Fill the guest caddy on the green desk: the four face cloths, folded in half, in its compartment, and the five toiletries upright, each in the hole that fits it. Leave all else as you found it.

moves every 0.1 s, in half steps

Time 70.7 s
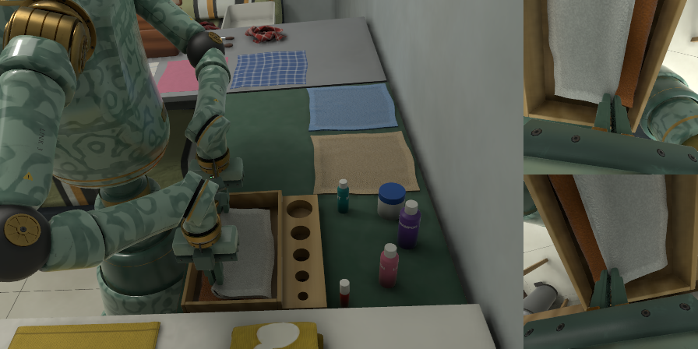C538 R461679401500600501600500494004e416592353 L464678451499600499400499506004e459613522

R478520502 L478520502
R482516502 L482516502
R486512501 L486510501
L492506501
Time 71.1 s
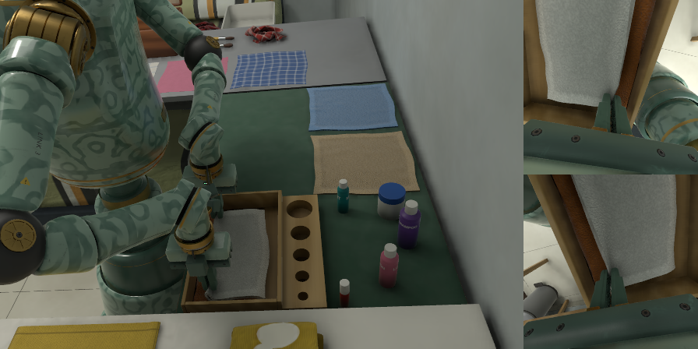C538 R458682401501600501600499494004e414594353 L461681451499600499400499506004e457615522

hold
hold
hold
hold
R500500500500500500516 L498498502500500500516
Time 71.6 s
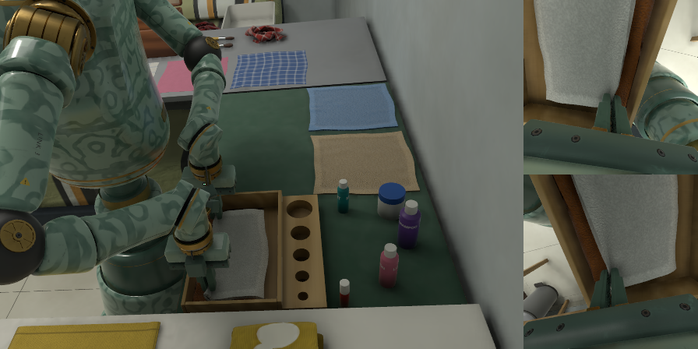C538 R457683401500600501600500494004e414594353 L460682451499600499400499506004e456616522

hold
L500500500
hold
R498498500 L500498500
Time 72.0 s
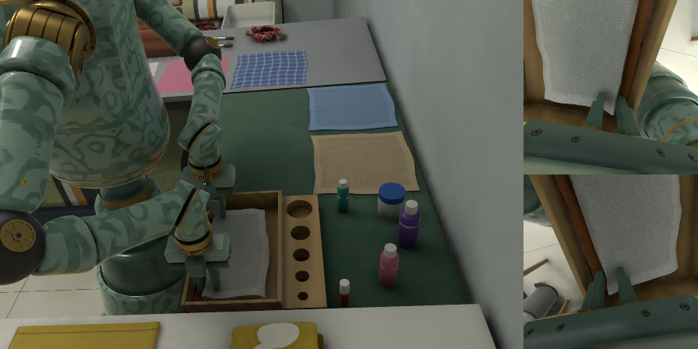C538 R457683401500600501600500494020e414594353 L460682451499600499400499506020e456616522

R498490500 L500492500
R500482502 L500482502
R502470502 L502470502
R506456499500500500507 L508456501500500500507
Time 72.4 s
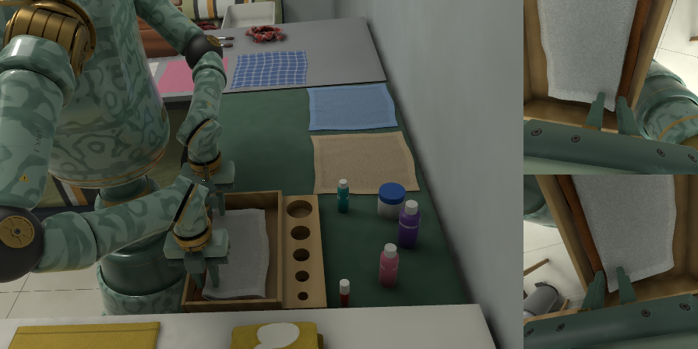C538 R457679401501600501600499494020e415591352 L460678451499600499400499506020e458615523

R512442499 L514442499
R518432498500500500509 L520432498500500500509
R524432498 L526432500
R526440498500500502509 L528440500502500500509
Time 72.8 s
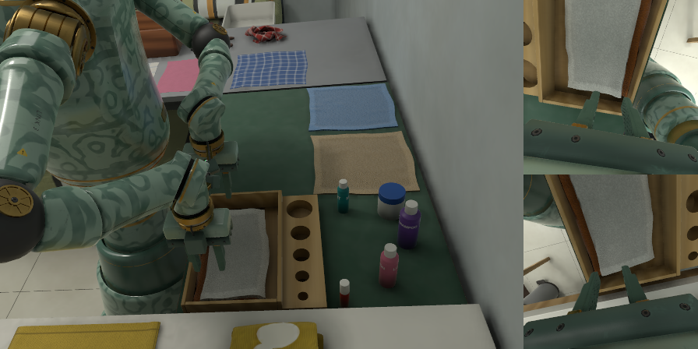C538 R460667401501600501600499494036e422578348 L463666451499600499400499506036e463608524

R526454500 L528458500
R522470498 L524472498
R514486499 L514486499
hold
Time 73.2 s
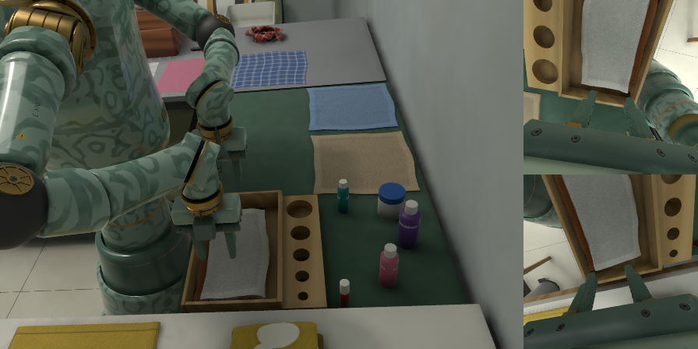C538 R466659400500600501600500494045e425574348 L469658450499600499400499506045e466604523

hold
hold
B503502500
R500498500 B508506500
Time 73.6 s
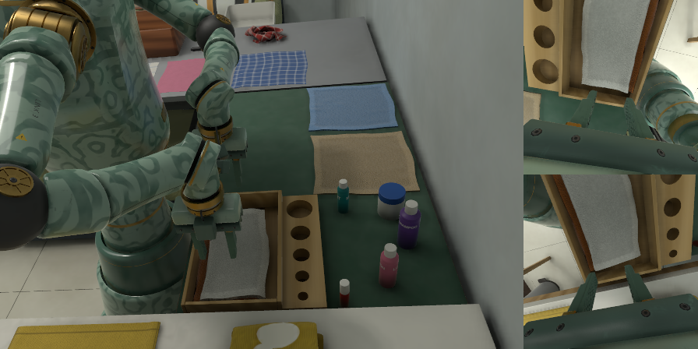C538 R466659400500600501600500494045e425574348 L469658451499600500400499506045e467604523

B515511499
B519514499
B519514500
B514510500
